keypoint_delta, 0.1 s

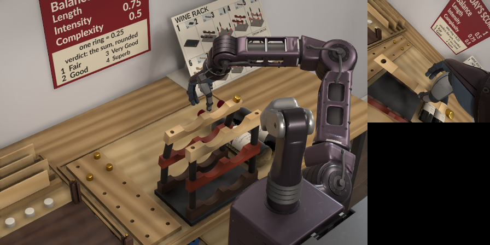R 44 904 1264, 10 99 -12, -63 15 76, 41, tips 12 13 105, 20 66 105, 6 67 106, -9 34 56, -18 33 50. Base. Camera 1209, 0 61 79, 100 1 0

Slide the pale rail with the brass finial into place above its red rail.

R503501500498500503504498497t500500500i500499500m500500500r500500500l500500500 B500500500
